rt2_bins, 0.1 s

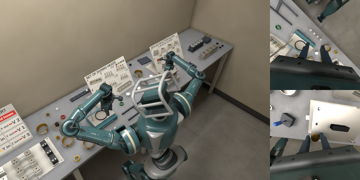R 456 -504 965, 1 0 -100, 46 -89 0, 33. L 304 179 1091, 0 -1 -100, -60 80 -1, 37. Base. Camera -445 514 2094, 57 -42 -71, -59 -81 0

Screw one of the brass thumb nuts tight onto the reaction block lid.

0 128 128 128 128 128 172 177 128 128 128 128 128 128 169 128 128 128
